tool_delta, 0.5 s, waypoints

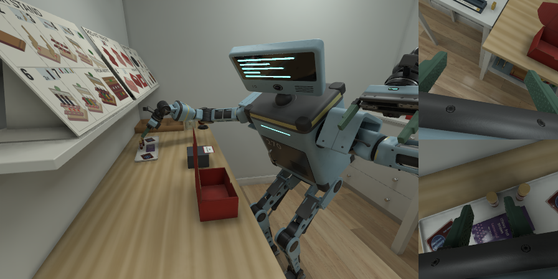R -408 373 1090, -64 76 -7, -10 0 99, 44. L 375 140 417, -65 67 -35, -43 5 90, 110. Base. Camera 478, -1 35 93, 100 1 0

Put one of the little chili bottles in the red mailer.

R488504566500500500500 L500500500 B500500500
